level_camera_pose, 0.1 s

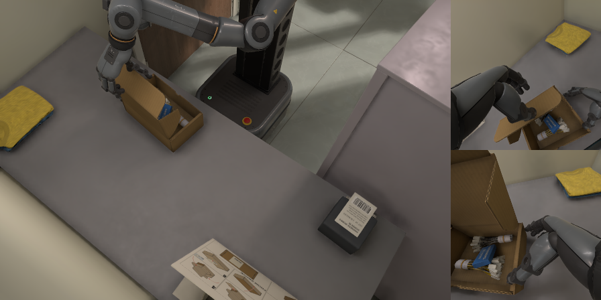R -297 1076 780, 55 73 -41, -78 28 -56, 96, tips 21 -13 121, 29 107 123, 6 107 125, -18 107 121. L -278 860 660, 14 96 23, 67 -26 70, 44, tips 17 -17 123, 26 -77 124, 6 -77 124, -15 -77 121. Base. Camera 1146, 1 89 45, 100 -1 0
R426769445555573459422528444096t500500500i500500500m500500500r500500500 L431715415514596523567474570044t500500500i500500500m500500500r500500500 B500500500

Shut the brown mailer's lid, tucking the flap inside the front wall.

R426771445553574459421526444089t488507501r500500499 L430715415514596523567474570044r500499500
